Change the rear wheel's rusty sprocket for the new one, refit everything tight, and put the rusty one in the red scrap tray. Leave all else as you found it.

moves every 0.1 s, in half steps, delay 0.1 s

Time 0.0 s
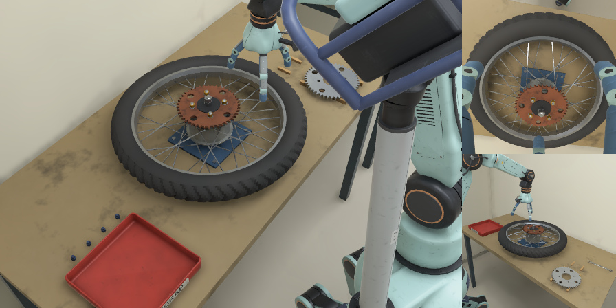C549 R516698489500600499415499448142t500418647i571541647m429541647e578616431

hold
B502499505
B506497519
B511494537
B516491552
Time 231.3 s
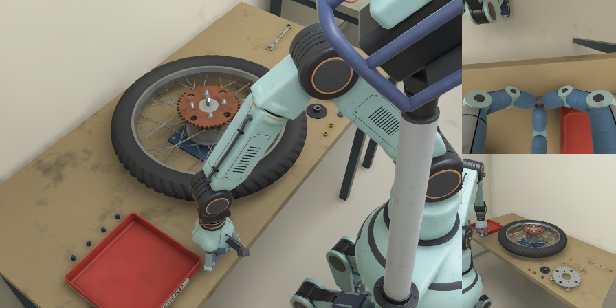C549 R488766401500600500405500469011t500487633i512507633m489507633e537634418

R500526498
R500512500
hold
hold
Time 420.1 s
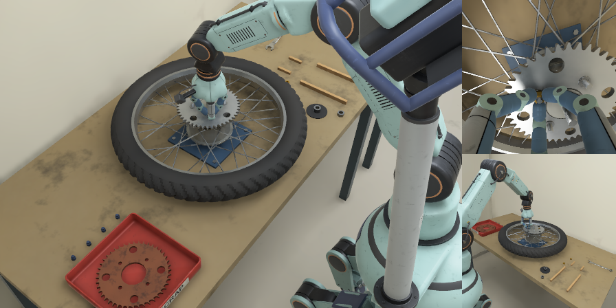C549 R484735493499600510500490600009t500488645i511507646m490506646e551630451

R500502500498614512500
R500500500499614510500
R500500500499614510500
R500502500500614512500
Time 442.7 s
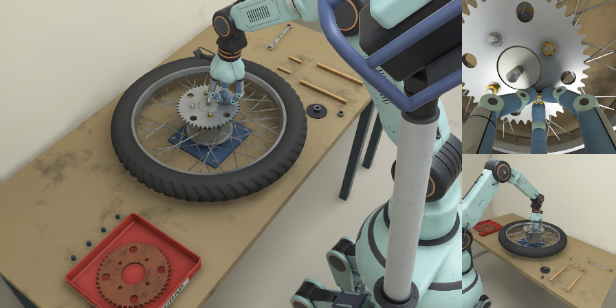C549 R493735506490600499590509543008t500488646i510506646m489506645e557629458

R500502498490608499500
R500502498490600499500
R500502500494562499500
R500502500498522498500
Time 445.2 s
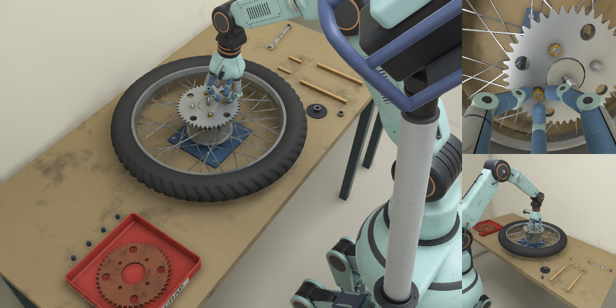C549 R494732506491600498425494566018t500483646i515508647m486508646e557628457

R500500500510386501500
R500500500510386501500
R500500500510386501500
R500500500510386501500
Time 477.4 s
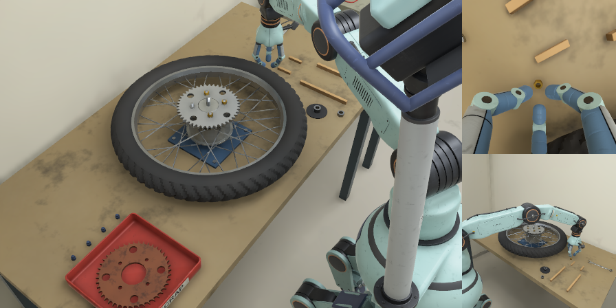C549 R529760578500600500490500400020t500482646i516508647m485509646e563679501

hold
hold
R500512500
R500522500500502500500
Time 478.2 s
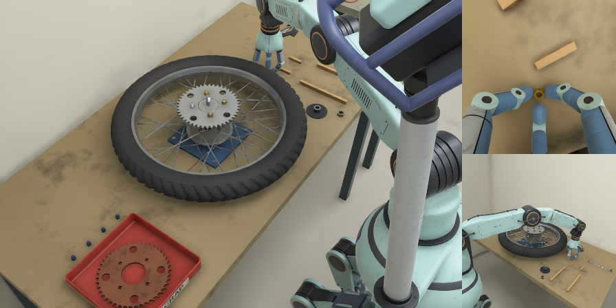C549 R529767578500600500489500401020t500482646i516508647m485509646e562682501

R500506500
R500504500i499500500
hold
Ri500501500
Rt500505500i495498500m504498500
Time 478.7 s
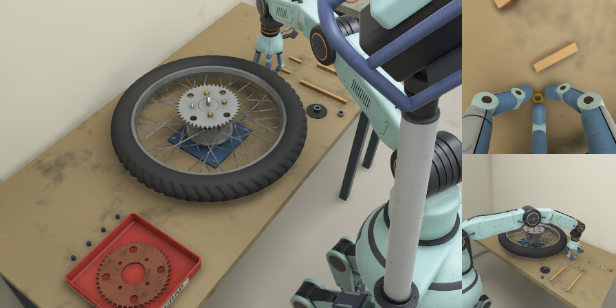C549 R529768578500600500489500401020t500482646i516508647m485509646e562682501

hold
Rt500505500
Rt500505500i495498500m504497500
Rt500505500i496498500m504497500
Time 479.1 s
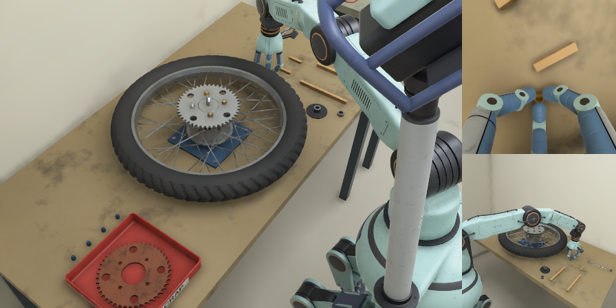C549 R529768578500600500489500401011t500487647i512507647m488507647e562682501

Rt500502499i497498499m502498499
Rt500502498i496497497m504498497
hold
Rt500503498
hold
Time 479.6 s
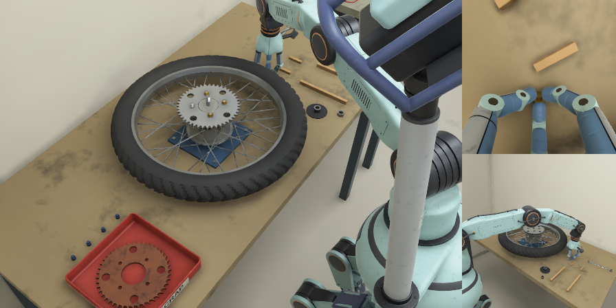C549 R529768578500600500489500401009t500488646i511506646m489507646e562682501

hold
R498476498
R496446497
R493418493
R492404487500498500500
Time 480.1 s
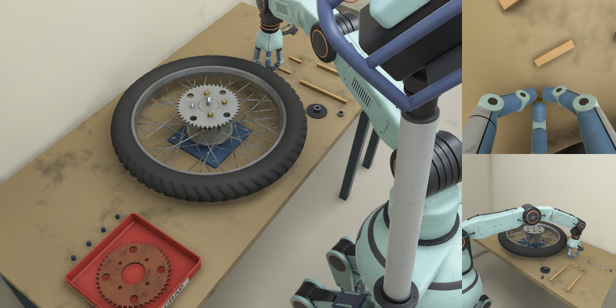C549 R528762578500600500489500401009t500488646i511506646m489507646e562679501

R490394485500496500500
R490390485
R488390485
R486392482500498500500
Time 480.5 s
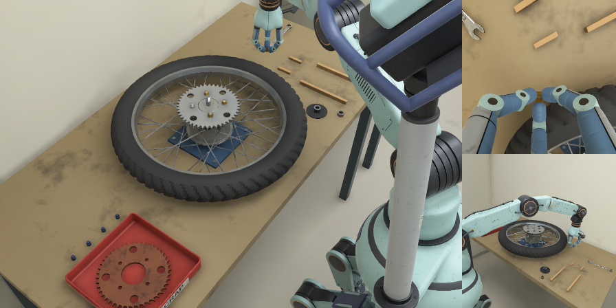C549 R526740575500600500491500400009t500488646i511506646m489507646e563667496

R471414461498496500500
R452442440498494500500
R440474423500492498500
R432498414500490500500
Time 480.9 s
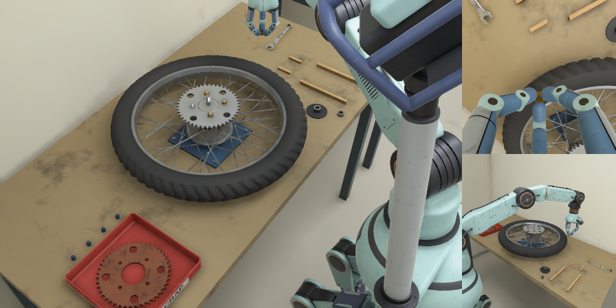C549 R520721567500600500493500400009t500488646i511506646m489507646e561656490

R432510412500490500500
R432510414500488500500
R430508412498488500500
R430508410498488500500
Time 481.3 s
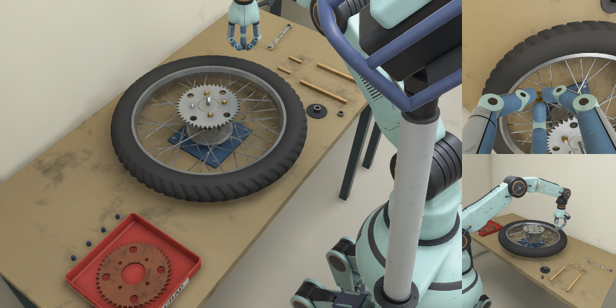C549 R505722547500600501502501400009t500488646i511506646m489507646e556645478

R430510410500488500500
R430510412500488500500
R432508414498488500500i496499499m503497499
R437508418498488500500
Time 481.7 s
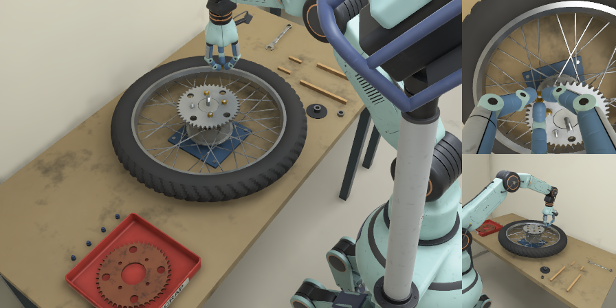C549 R490724528500600501511501401009t500488646i511506646m489507646e550641468

R442508427500490502500
R449506436500492502500i496498498m504498498
R457506447498494500500
R464506456498496500500
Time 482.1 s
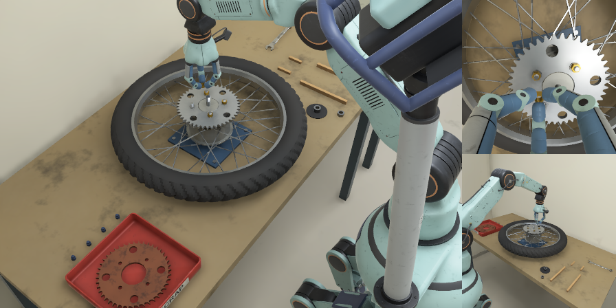C549 R477725511500600501518501402010t500488646i511507647m488506647e545640461

R474508467500496500500
R483508478500496500500
R492506489
R497502496498498502500
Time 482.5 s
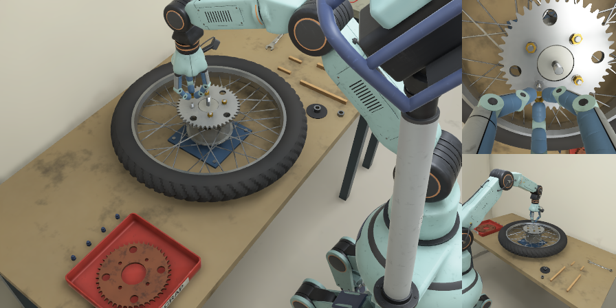C549 R471727503500600500521500402009t500488646i511507647m488507646e542641459

hold
R502500502500500500500
hold
R500502500
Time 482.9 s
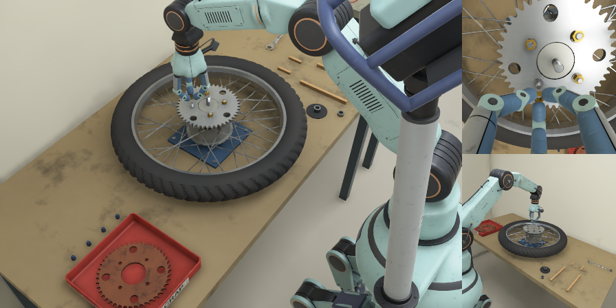C549 R471727503500600500522500402009t500488646i511507647m488507646e542641459

R500512500t500502499i497497498
R500520502
R500520502
R500516502
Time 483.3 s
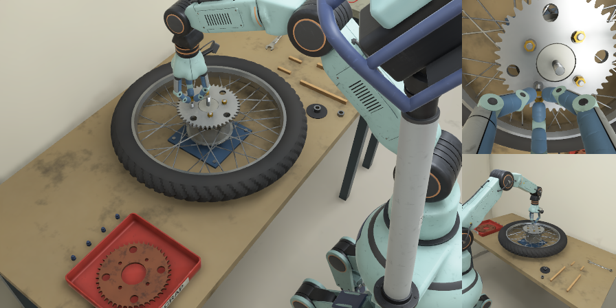C549 R471729503500600500522500402010t500488646i511506647m489507646e542642459

R500510500
R500508500
R500506500
R500506500
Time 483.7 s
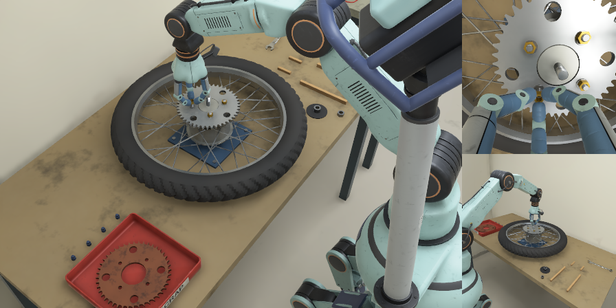C549 R471732503500600500522500402010t500487646i511506646m489506646e541642459

hold
hold
hold
R498504500501500494500
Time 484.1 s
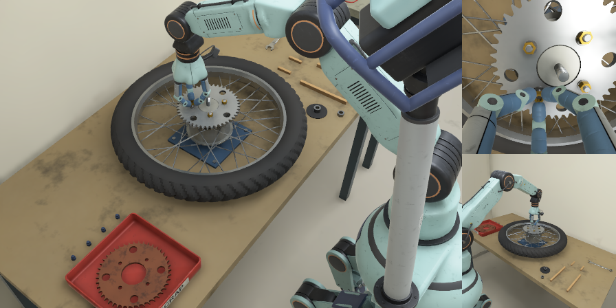C549 R471733503500600500522500402010t500487646i511506646m489506646e541643459

R498508500503500490500
R498508500503500490500
R500506500501500490500
R500506500501500492500
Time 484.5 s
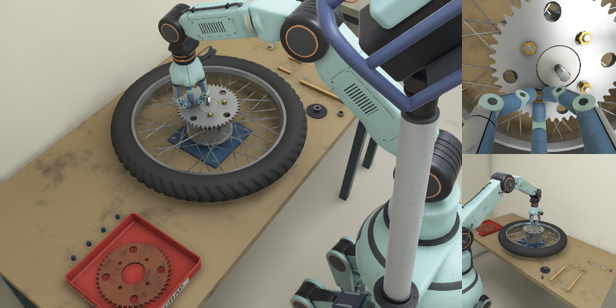C549 R471734503507600501522500402009t500488646i511506646m489507646e539645460

hold
R500504500
hold
hold
R500504500504548499500t500505498i493496496m507496496
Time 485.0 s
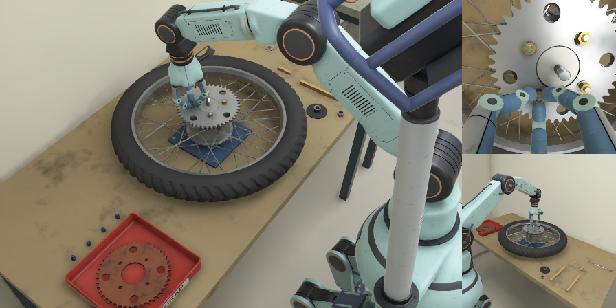C549 R471734503509600502522500402009t500488646i511506646m489507646e537647460

R500504500508596501500t500507497i491495495m509496495
R500504500510614503500m508495495
R500504500510618503500
R500504500510618503500i490496495
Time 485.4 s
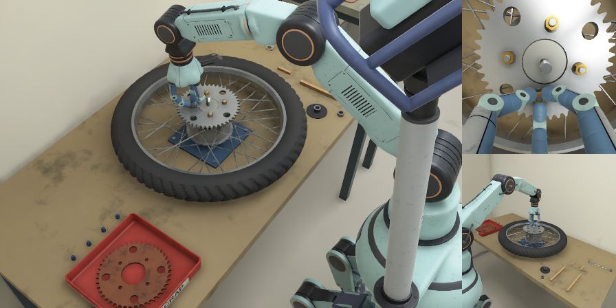C549 R471734503510600502467505406008t500488646i511505646m490507645e537648460

R500504500510616503500m507495496
R500504500512616502500
R500504500510616503500
R500504500510616503500
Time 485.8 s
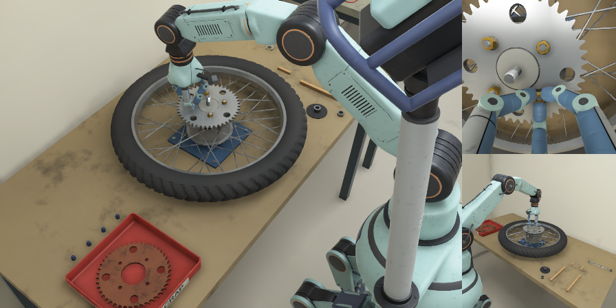C549 R471734503510600502407510466008t500488646i511505646m490507645e537648460

R500504500510614503500
R500504500510616503500i491497496m507494497
R500504500510618503500
R500504500512618502500
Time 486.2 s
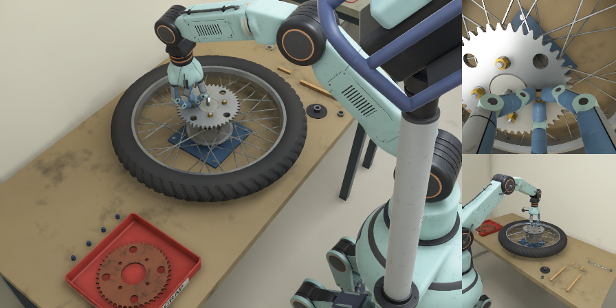C549 R471734503509600501413507550008t500488646i511505645m489507646e537648460

R500504500512616502500
R500504500510616503500
R500504500510616503500
R502504500510616503500i492497496m509494494
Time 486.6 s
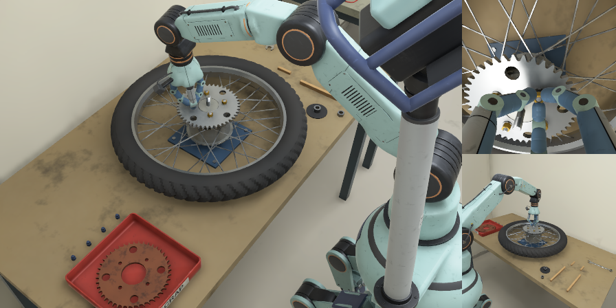C549 R471734503509600502483500598008t500488646i510506645m489506647e537648460

R502504500510618503500
R500504500510616503500
R500504500510616503500
R500504500512616502500
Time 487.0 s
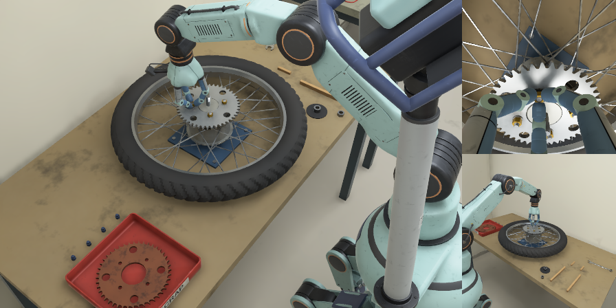C549 R471734503509600501564493576008t500488646i510506646m489506646e537648460

R502504500512616500500
R502504498510616503500
R500504498510608503500
R500504498506568501500
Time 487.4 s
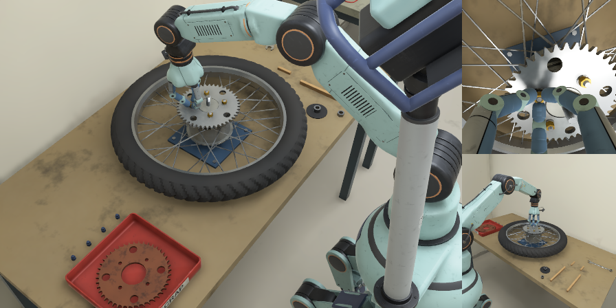C549 R471735503509600502600491499008t500488646i511506646m489506646e537648460

hold
hold
hold
R502502500t500503499i495498498m504497498
R502500498t500501500i499500500m501500500
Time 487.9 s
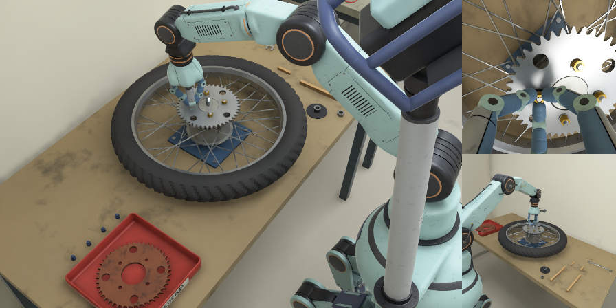C549 R471735503509600502595492470008t500488646i511506646m489506646e537648460

R500492498t500498500i502501500m498501500
R500484500498494500500t500497500i503502500m497502500
R500486500496452499500
R500494500492408497500t500497500m498501500
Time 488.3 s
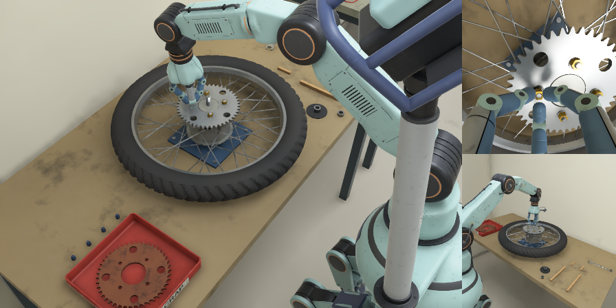C549 R471732503509600501597491476013t500486646i513507646m488508646e537647460

R500498500490390497500
R500500500488386498500t500498500i501501500m499500500
R500500500488386498500m499500501
R500500500490384497500
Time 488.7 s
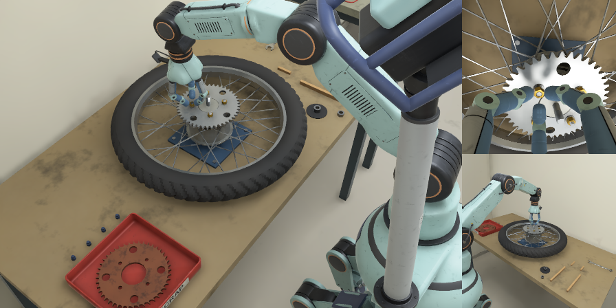C549 R471732503510600501582491556017t500483646i515508646m486508646e537647459

R500500500490386497500
R500500500488386498500m499500500
R500500500488386498500
R500500500490386497500
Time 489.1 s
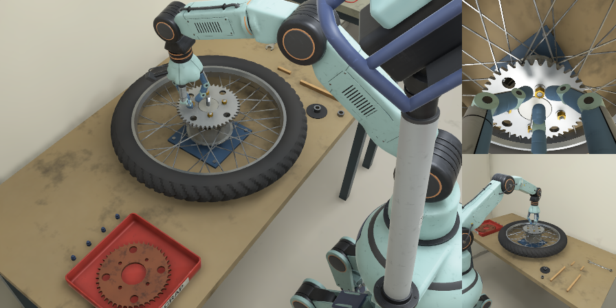C549 R471732503510600501510498599019t500483646i515509646m485508647e537647459

R500500500490386497500
R500500500488386498500
R500500500488386498500
R500500500490384497500
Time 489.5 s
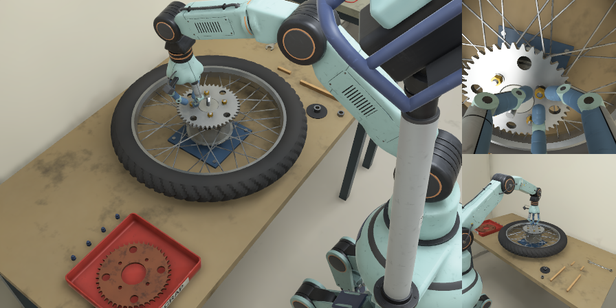C549 R471732503510600501431506572019t500483646i515509646m485509646e537647459

R500500500490386497500
R500500500490386497500
R500500500488388498500
R500500500488386498500
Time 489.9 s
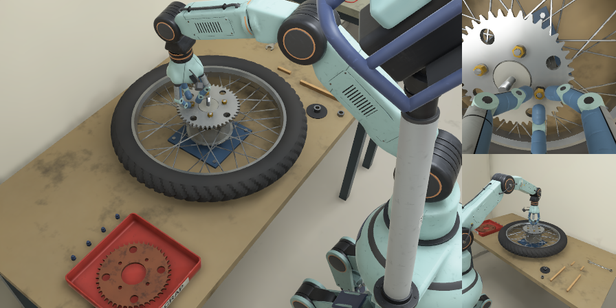C549 R471732503509600502401510493019t500483646i515509646m485509646e537647459

R500500500490386497500
R500500500490386497500
R500500500490386497500
R500500500490388497500
